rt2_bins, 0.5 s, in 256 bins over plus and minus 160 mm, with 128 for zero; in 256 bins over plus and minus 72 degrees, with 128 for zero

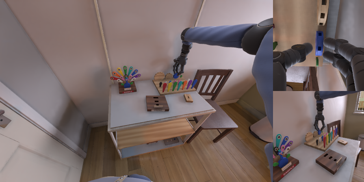R 1026 -281 857, 6 1 -100, 94 33 6, 21, tips 0 -24 177, 15 19 177, -15 20 177. Base. Camera 138 8 1336, 74 12 -66, 15 -99 0

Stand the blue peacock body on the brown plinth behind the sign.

0 129 128 120 128 128 128 244 128 135 128 128 119 129 128 121 128 128 128 128
